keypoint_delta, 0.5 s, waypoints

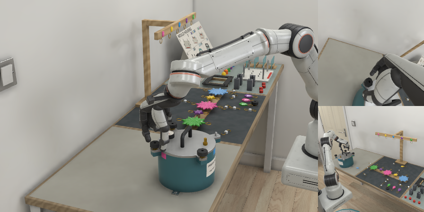R -29 626 1248, 0 100 0, -58 0 82, 37, tips 21 26 176, 21 107 178, 9 62 105, -14 56 92, -30 56 84. Base. Camera 790, -1 37 93, 100 3 0

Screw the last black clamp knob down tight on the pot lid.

R515454546519497513515501498t500500500i500500500m500500501r500501501l500500500 B500500500
